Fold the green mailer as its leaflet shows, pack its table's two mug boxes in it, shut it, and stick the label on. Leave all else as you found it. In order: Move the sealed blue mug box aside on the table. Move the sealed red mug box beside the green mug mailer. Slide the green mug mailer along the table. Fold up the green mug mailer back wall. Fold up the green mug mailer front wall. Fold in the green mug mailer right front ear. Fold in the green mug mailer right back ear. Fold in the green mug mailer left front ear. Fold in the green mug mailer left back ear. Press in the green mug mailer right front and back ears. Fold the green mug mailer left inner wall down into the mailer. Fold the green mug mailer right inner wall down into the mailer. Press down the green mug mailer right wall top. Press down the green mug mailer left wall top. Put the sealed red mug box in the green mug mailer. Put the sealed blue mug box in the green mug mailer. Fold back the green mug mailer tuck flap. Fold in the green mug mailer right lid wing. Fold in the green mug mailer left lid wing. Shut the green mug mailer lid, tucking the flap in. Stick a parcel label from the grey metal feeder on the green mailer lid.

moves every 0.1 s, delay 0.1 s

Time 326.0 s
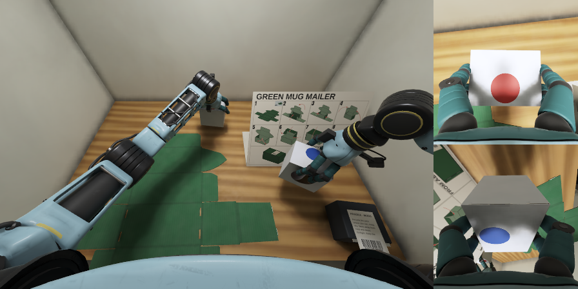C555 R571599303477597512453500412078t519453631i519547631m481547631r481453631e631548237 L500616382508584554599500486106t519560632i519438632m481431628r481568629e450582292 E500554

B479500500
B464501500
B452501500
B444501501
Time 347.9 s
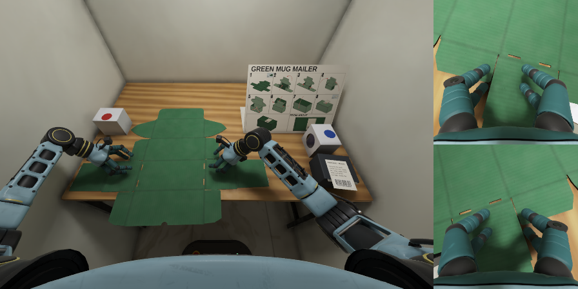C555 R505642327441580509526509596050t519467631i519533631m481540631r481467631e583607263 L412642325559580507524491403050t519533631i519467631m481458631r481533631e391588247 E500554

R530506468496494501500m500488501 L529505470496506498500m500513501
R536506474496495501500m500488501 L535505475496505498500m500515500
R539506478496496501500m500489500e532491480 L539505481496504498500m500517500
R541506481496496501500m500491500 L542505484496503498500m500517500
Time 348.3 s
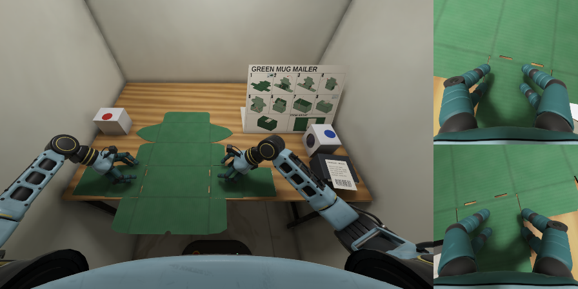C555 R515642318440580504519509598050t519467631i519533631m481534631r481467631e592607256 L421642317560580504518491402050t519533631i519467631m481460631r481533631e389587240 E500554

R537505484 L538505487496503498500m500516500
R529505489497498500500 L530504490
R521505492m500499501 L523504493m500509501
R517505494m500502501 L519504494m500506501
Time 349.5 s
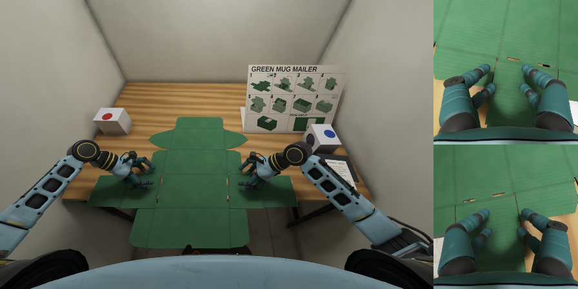C555 R532642311440580500514511598050t519467631i519533631m481528631r481467631e606601247 L437642312560580501515490402050t519533631i519467631m481475630r481533631e391589237 E500554

R502498501500501502500m500511501 L502497503496498497500t500495500i500505500m500498501r500495500
R501485501501504504500m500512501 L495484511491493494500
R494480497504508508500m500512501 L490478519485486491500t500495500i500505500
R485483488506511511500m500502500 L486481521480479488500t500495500i500505500r500495500
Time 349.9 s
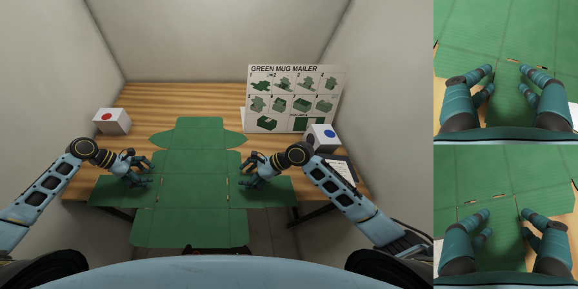C555 R531639311437578503517510598050t519467631i519533631m481537632r481467631e606600245 L436640313563578499520483403042t519529631i519471631m481473631r481530631e390589237 E500554

R477492480508513513500m500496500 L486491519477474486500t500495500i500505500r500496500
R473498477509514514500m500494499 L486497518475471486500t500495500i500505500r500496500
R472500477510514515500 L487499519474471486500t500495500i500505500r500496500
R472501478510514515500m500497500 L488499520474470486500t500495500i500505500r500496500
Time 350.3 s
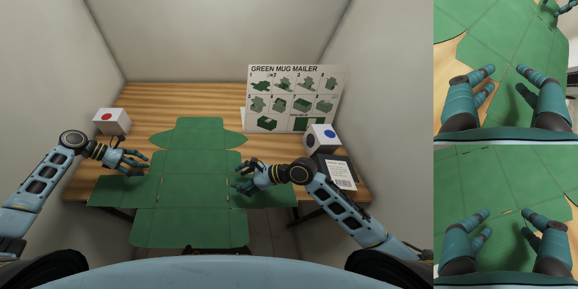C555 R522636304427565522533504594050t519467631i519533631m481535631r481467631e607601230 L431636321577564501544449426030t519523631i519477631m481473631r481525631e394592245 E500554

R472501477510514515500m500498500 L488500520474470486500t500495500i500505500r500496500
R472501477510514515500 L488500519475470486500t500495500i500505500r500496500
R472501477510514515500 L488500518475471486500t500495500i500505500r500496500
R472501477510514515500 L488499519475471486500t500496500i500505500r500496500
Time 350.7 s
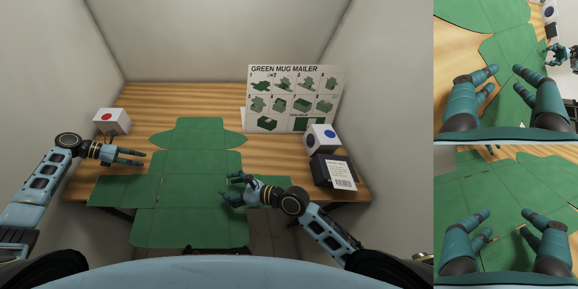C555 R512637297423548542548500588050t519467631i519533631m481533631r481467631e601603213 L426636329585552512552422465018t519517631i519482631m481473631r481520631e396594249 E500554

R478501481508512512500 L489499519474471486500t500496500i500505500r500496500
R488501488 L489499519474470486500t500496500i500505500r500496500
R496500495 L491499515479475488500t500496500i500505500r500496500
L495499509488485493500t500495500i500505500r500501500
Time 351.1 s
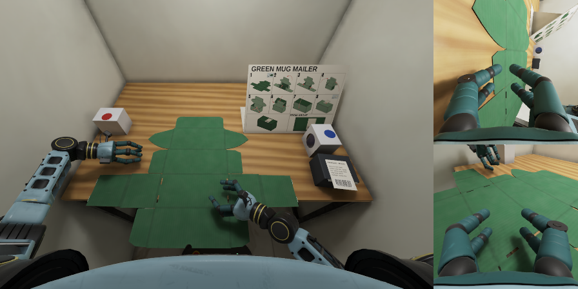C555 R507637293423537553557500582050t519467631i519533631m481533631r481467631e596602205 L423635335586544525544410504009t519513631i519487631m481473631r481516631e398594250 E500554

Lt500495500i500505500
Lt500495500i500505500
Lt500495500i500505500
Lt500497499i500504498m500506499r500495499
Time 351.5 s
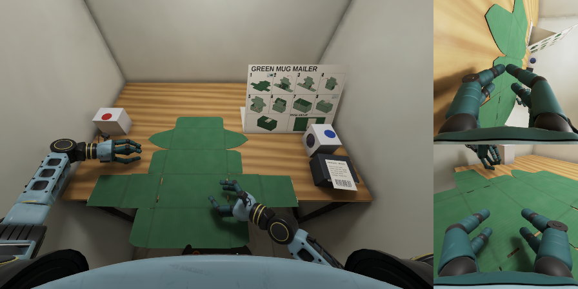C555 R506637293423536553557500582050t519467631i519533631m481533631r481467631e596602205 L422635337586542530540409514000t519507631i519493631m481473631r481518631e398595250 E500554

L501500499500500500500t500487493i500520489m500524493r500478491
Lt500498500i500503500m500505500r500496501
Lm500503501r500499502
Lm500499503r500503504
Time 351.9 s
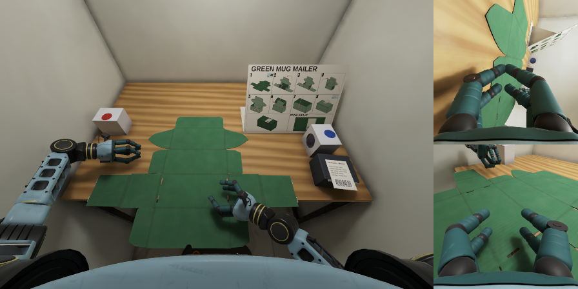C555 R506637293423536553557500582050t519467631i519533631m481533631r481467631e596602205 L422635337586542530540409514000t519506631i519493631m481485629r481507628e398595250 E500554

Lr500499501
Lm500504500r500496500
Lm500505500r500495500
Lm500505500
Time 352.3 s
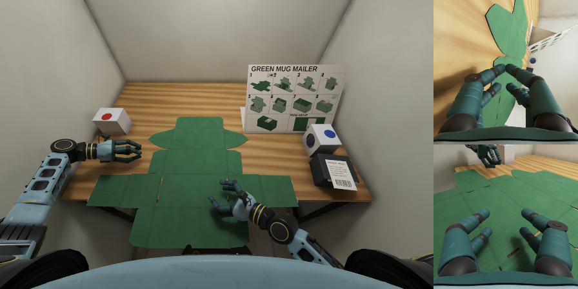C555 R506637293423536553557500582050t519467631i519533631m481533631r481467631e596602205 L422635337586542530540409514000t519506632i519493632m481486631r481507631e398595250 E500554

Lm500505500
Lm500505500
Lm500505500
Lm500505500
Lt500497499i500504499m500502500
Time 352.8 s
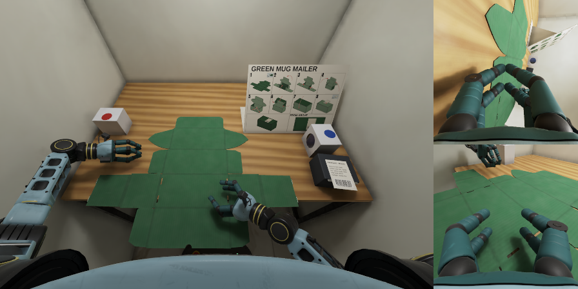C555 R506637293423536553557500582050t519467631i519533631m481533631r481467631e596602205 L422635337586542530540409514000t519506632i519493632m481491631r481505631e398595250 E500554

Lt500495498i500508497m500504498r500495498
Li500507497
Lt500496498r500495498
hold
hold
Lm500504498r500495498
Lm500505498
Li500506497
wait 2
Lt500497498i500506497
hold
R499499500e487503491
R498499501500501500500e471505481 Li500505497
Re454505472 Lm500504498
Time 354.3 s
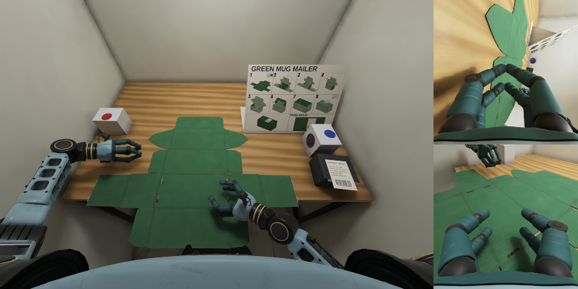C555 R506636293423536553557500582050t519467631i519533631m481533631r481467631e595602204 L422635337586542530540409514000t519506631i519494632m481492631r481504631e398595250 E500554

R500499499e447502470
R502499498e450499473 Lt500497499
R503500497e464497482
R503500498e481498491 Lt500498499i500505498r500496498
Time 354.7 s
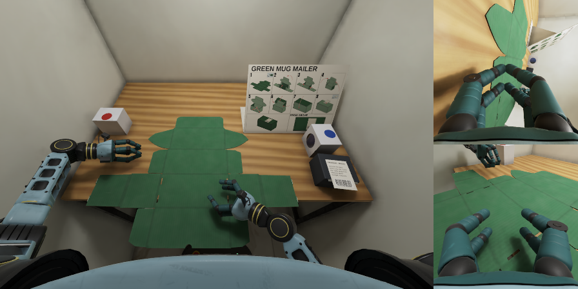C555 R506636293424536554557500582050t519467631i519533631m481533631r481467631e576603194 L422635337586542530540409514000t519506631i519493631m481491631r481504631e398595250 E500554

Re493499497
hold
hold
R501509500 Li500504498
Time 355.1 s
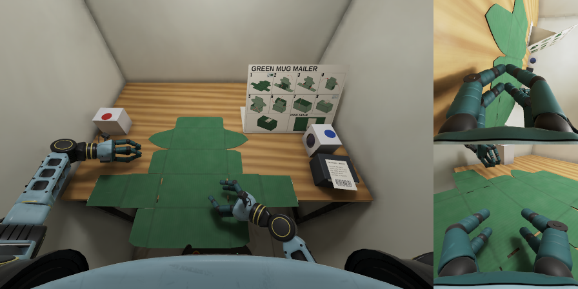C555 R506636293424536553557500582050t519467631i519533631m481533631r481467631e574603193 L422635337586542530540409514000t519506631i519493631m481491631r481504631e398595250 E500554

R501517500
R502519500 Lm500504498
R501514499502500501500
R501507497509500501500e508498501
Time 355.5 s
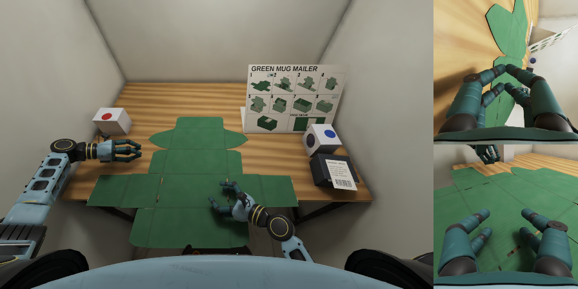C555 R507641293424536554557500582050t519467631i519533631m481533631r481467631e576604194 L422635337586542530540409514000t519506631i519493631m481491631r481504631e398595250 E500554

R501503494518499500500e512496499
R501504492523500499500e506495496 Lr500497498
R501505492526500498500e491496491
R502505492526501498500
